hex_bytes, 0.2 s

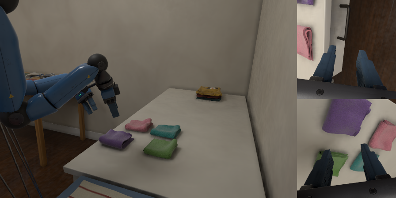R -139 304 861, 22 93 30, -24 -25 94, 50. L -315 408 1148, 53 78 -33, -70 62 35, 38. Base. Camera 1287, 1 28 96, 100 -2 0

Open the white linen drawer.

8278217D27F38049A977783B7BD89F8947A97DBA12800800800
